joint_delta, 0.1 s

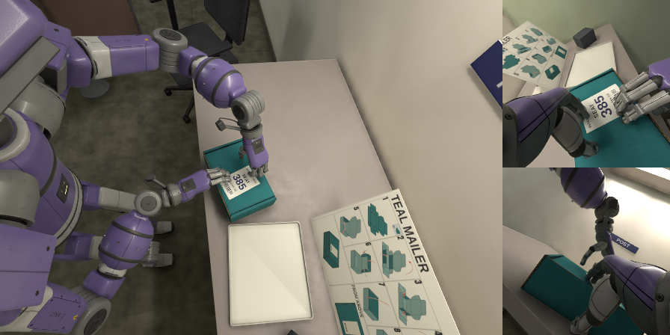R joints 23 19 -60 117 -51 -48 62, 391 72 54, 58 23 -78, 73 28 63, 80, tips 15 -1 124, 20 93 125, 3 95 125, -12 95 122. L joints 84 41 -69 95 78 -67 -13, 498 108 95, -15 14 -98, -46 87 19, 46, tips 15 -15 124, 20 -76 125, 4 -76 124, -12 -79 121. Torso joints 455. Base. Camera 416 -223 810, 12 41 -91, 99 -9 9

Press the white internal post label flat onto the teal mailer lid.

R502499498497510499495485t500500500i501498500m501493500r500499500 L488511496538485503528506t500500500i501494501m500494502r500500500 B500500500
